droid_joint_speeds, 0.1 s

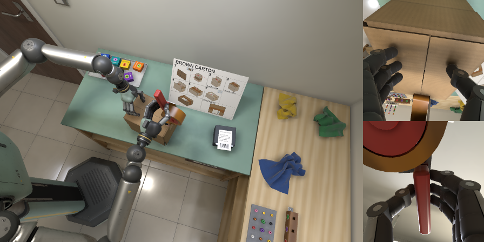R joints 50 45 -54 104 -3 -17 -39, 739 -90 401, 83 55 1, -54 82 -22, 16, tips 0 -19 145, 23 15 146, 0 15 146, -23 14 146. L joints 94 24 -98 74 -65 13 -4, 658 55 210, 12 -35 -93, 84 53 -9, 70, tips 0 46 145, 23 -47 147, 0 -42 147, -23 -42 147. Torso joints 805. Base. Camera 614 -452 1224, 18 29 -94, 85 -53 0

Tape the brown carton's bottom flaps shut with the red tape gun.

[0.00, 0.01, 0.00, 0.02, 0.00, -0.01, 0.00, 0.99, 0.000, 0.000, 0.000, 0.000, 0.000, 0.000, 0.000, 0.000, 0.000, 0.000, 0.000, 0.000, 0.00, 0.01, 0.01, 0.03, -0.01, -0.01, 0.02, 0.58, 0.000, -0.014, -0.002, 0.000, 0.010, -0.002, 0.000, 0.000, 0.000, 0.000, 0.000, 0.000, -0.001, 0.000, 0.000, 0.00]
